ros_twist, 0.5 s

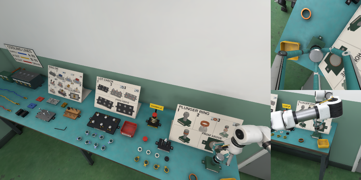R 477 -504 141, 0 0 -100, 96 -26 0, 41, tips 0 -27 198, 25 13 199, -22 14 199. Base. Camera 140 -7 1012, 72 5 -69, 6 -100 -1

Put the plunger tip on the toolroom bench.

twist: {linear: {x: 0.005, y: 0.037, z: 0.030}, angular: {x: 0.00, y: 0.00, z: 0.00}}
gripper: {position: 0.026}
thumb: {thumb_x: 0.000, thumb_y: -0.002, thumb_z: 0.002}
index: {index_x: 0.000, index_y: 0.000, index_z: 0.000}
middle: {middle_x: -0.001, middle_y: -0.002, middle_z: 0.002}
cmd_vel: {linear: {x: 0.000, y: 0.000}, angular: {z: 0.000}}
